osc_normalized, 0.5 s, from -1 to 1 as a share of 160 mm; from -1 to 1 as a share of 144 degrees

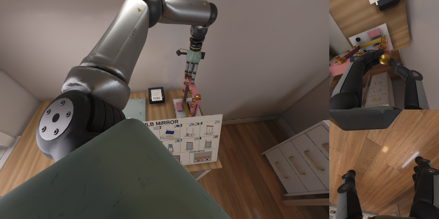R 92 -352 411, 0 -12 -99, 100 4 -1, 126, tips 0 -79 143, 23 77 145, 0 78 144, -23 78 145. L 641 428 1053, 0 -1 -100, 85 53 -1, 18, tips 0 19 144, 23 -10 146, 0 -16 146, -23 -78 145. Base. Head 49 53. Camera 105 55 1526, 40 45 -80, 75 -66 0

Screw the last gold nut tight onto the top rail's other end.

[0.000, 0.000, 0.000, 0.000, 0.000, 0.000, -1.00, 0.000, 0.000, 0.000, 0.000, 0.000, 0.000, 0.000, 0.000, 0.000, 0.000, 0.000, 0.000, -0.005, -0.006, 0.001, 0.000, -0.001, -0.076, 0.95, 0.000, 0.000, 0.000, 0.000, 0.000, 0.000, 0.000, 0.000, 0.000, 0.000, 0.000, 0.000, 0.000, 0.000, 0.000, 0.000, 0.000]
